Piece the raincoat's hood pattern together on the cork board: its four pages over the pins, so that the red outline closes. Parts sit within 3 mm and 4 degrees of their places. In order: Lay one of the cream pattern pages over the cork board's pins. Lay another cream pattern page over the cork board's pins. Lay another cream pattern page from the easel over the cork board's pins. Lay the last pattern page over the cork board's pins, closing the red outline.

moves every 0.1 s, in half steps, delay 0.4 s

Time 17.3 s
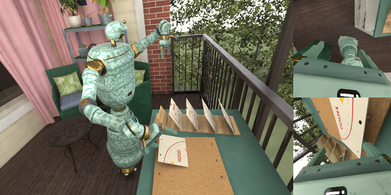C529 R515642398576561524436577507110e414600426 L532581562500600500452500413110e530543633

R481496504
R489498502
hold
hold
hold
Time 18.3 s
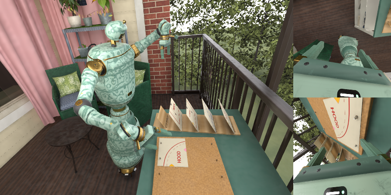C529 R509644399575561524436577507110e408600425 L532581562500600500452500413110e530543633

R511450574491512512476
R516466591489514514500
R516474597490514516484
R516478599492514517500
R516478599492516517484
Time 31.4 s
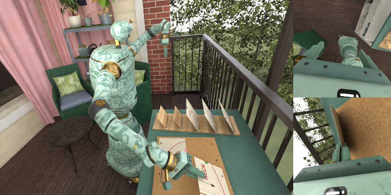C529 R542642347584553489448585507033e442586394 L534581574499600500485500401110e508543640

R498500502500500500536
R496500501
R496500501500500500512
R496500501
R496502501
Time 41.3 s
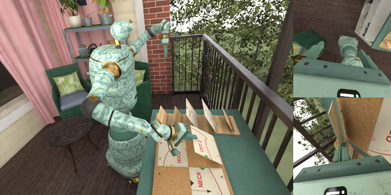C529 R547637393583550524447585507001e435581393 L534581574499600500485500401110e508543640

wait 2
R497504495
R493512492
R493516492
R495516495
R496512497
R498506500
R500502500
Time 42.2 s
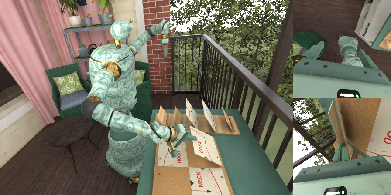C529 R546639392583550524447585507001e435581393 L534581574499600500485500401110e508543640

hold
hold
hold
R498498500498500500532
hold
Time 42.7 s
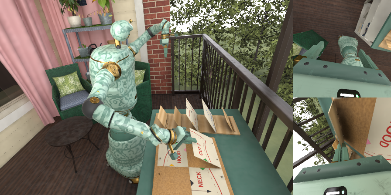C529 R546641392583550524447585507001e436582393 L534581574499600500485500401110e508543640

hold
R500500502
hold
hold
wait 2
R500498500500500500535
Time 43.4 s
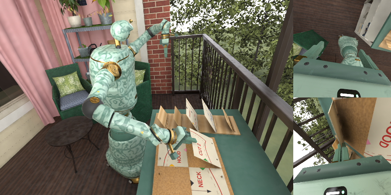C529 R546641392583550524448585506003e436582393 L534581574499600500485500401110e508543640

R498498500
R496500501500500500536
R496502501
R496502501500500500512
R496502501
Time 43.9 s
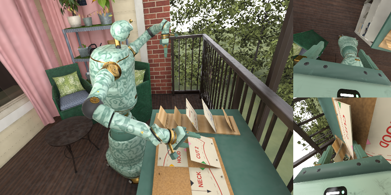C529 R546641392583550524447585506068e436582393 L534581574499600500485500401110e508543640

R494502501
R487500501
R483498503
R477496503
R479496502
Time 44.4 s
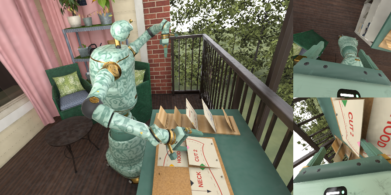C529 R545642392583550524447585506110e435582393 L534581574499600500485500401110e508543640

hold
hold
hold
hold
R500482502
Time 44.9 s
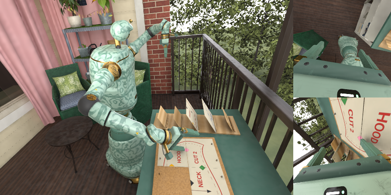C529 R540641392583550524447585506110e433578393 L534581574499600500485500401110e508543640

R500464502
R498442508502498500500
R498430518504498503484
R498434547509496508500
R499450575514494513468e489478502
R501464594517492518500e500494500
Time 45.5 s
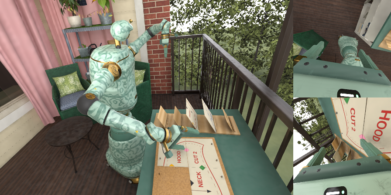C529 R541637393583550524447585506110e431575393 L534581574499600500485500401110e508543640

R501474600516492520483
R501478602516492520500
R499482604516494520484
R501480604516494520500
R501480604516492520500
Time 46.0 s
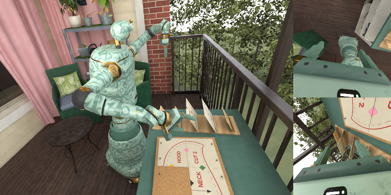C529 R540624406578554532440579511078e429570393 L534581574499600500485500401110e508543640

R499478602516492522500
R499482600516492522500
R505490593512494519500
R510504580511494517500
R514516550508496512500
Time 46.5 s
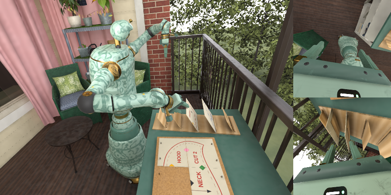C529 R540618433565562544426565517045e434577393 L534581574499600500485500401110e508543640

R516524522
R511518504
R504508501
R500502498
hold
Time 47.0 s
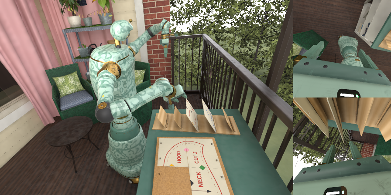C529 R542617454552566554416551519045e448591395 L534581574499600500485500401110e508543640

hold
hold
hold
hold
R498500500
hold
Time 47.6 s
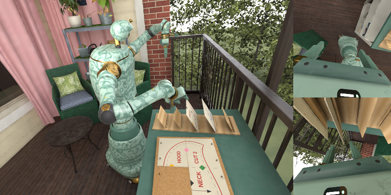C529 R544620455552566554416550519045e450593396 L534581574499600500485500401110e508543640

R498500500
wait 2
R504508499
R511520496
R517532495
R519536496
R517532495500500500500
R515526497500500500485
R511520498
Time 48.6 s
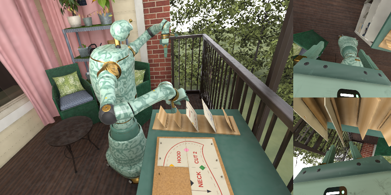C529 R546624454552566554416550519045e451596397 L534581574499600500485500401110e508543640

R507514497
R502506498
hold
hold
R500498500500500500470
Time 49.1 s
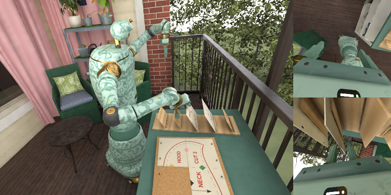C529 R549631453551566555416550519030e453599398 L534581574499600500485500401110e508543640

hold
hold
hold
hold
hold
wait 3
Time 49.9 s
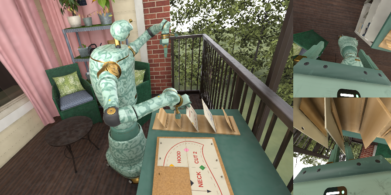C529 R550631453552566555416551519004e453599399 L534581574499600500485500401110e508543640

hold
R494484501
R489462502
R485434503
R480416506
R478404506
R476396507
R476396507
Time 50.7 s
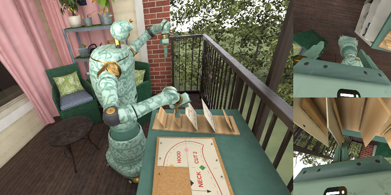C529 R548626453551566555416550518001e453596397 L534581574499600500485500401110e508543640

R476402507
R483422505
R487444503
R493470503
hold
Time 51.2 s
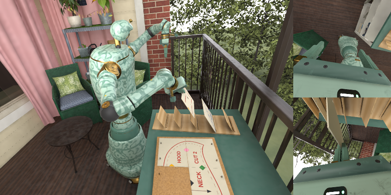C529 R544603454552566554416550519001e453589396 L534581574499600500485500401110e508543640

R500498500
hold
hold
B499497506
B497493515
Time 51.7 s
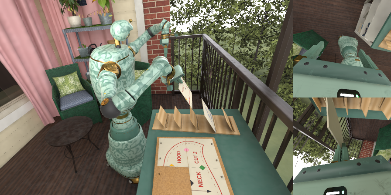C529 R541591455551566554416550518001e454586395 L534581574499600500485500401110e508543640

B494487527
B492482538
B490477548
B489473557
B487468565
B486465572
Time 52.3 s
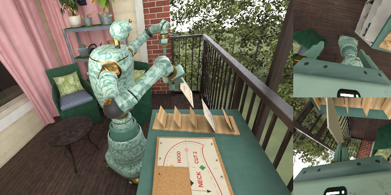C529 R543591457549566556415550515001e458586394 L531582576499600500489500401110e502543640

B485463577
B485461580
B485460582
B485459583
B485460582
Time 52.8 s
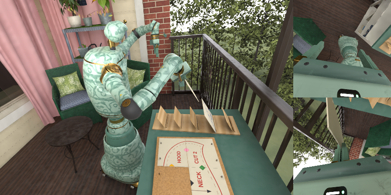C529 R549591471534566566414550494001e485586389 L510581583499600500513500401110e462543638

B485461579
B486464575
B487467569
B488471561
B489475552
